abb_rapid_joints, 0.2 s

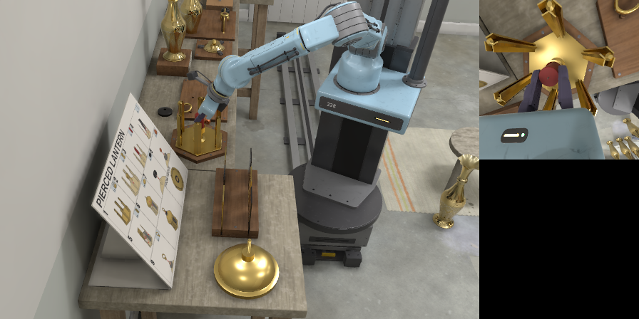R joints -4 59 -55 97 -121 -30 17, 552 -363 104, 10 -49 -86, -98 -21 1, 26. Torso joints 495. Base. Camera 1686 245 986, -71 -30 -63, -43 90 6
MoveAbsJ [-3.5,59.5,-54.6,97.0,-120.8,-30.2,16.7], vmax, fine, tool0;
g_MoveTo 26.0;
Set_torso [495.3];
Set_base [0.0,0.0,0.0];

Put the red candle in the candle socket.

MoveAbsJ [-3.5,59.5,-54.5,97.1,-120.8,-30.1,16.6], vmax, fine, tool0;
g_MoveTo 41.0;
